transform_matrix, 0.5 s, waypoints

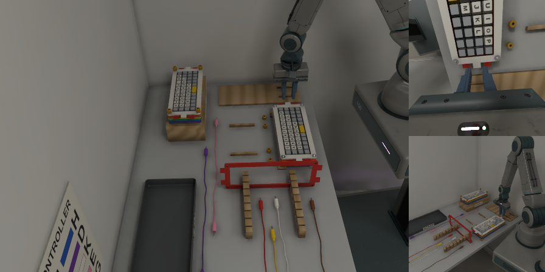R 365 -198 73, -1 -1 -100, 99 -15 0, 22. Base. Camera 739 930 980, -4 -73 -68, -99 12 -7
matrix: 0.151 0.988 -0.006 0.365 0.988 -0.151 -0.006 -0.198 -0.006 -0.005 -1.000 0.073; gripper: 0.022
base: 0.000 0.000 0.000

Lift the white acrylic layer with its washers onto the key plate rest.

matrix: 0.141 0.990 0.002 0.366 0.990 -0.141 0.002 -0.198 0.002 0.001 -1.000 0.048
